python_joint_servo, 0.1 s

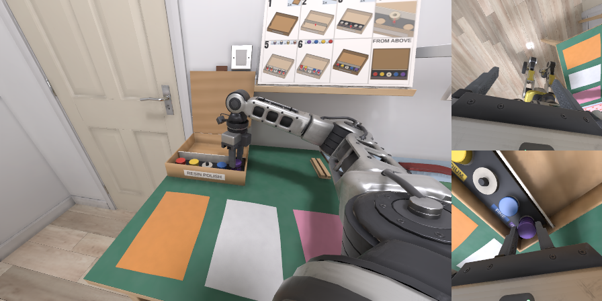R joints 74 71 -62 100 87 -104 15, 417 -390 67, 0 0 -100, 21 -98 0, 36. L joints -10 146 45 86 147 -110 36, 329 234 379, 0 0 -100, 0 -100 0, 110. Torso joints 273. Base. Head -42 30. Camera 107 -61 372, 64 -58 -50, -67 -74 0
right.servo_j([1.299, 1.247, -1.076, 1.745, 1.527, -1.823, 0.263])
right.gripper.move(0.036)
left.servo_j([-0.169, 2.540, 0.794, 1.501, 2.568, -1.913, 0.621])
left.gripper.move(0.110)
torso.move(0.273)
base.move(0.000, 0.000, 0.000)
head.move(-0.733, 0.523)

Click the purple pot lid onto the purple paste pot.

right.servo_j([1.286, 1.250, -1.080, 1.749, 1.521, -1.806, 0.262])
right.gripper.move(0.030)
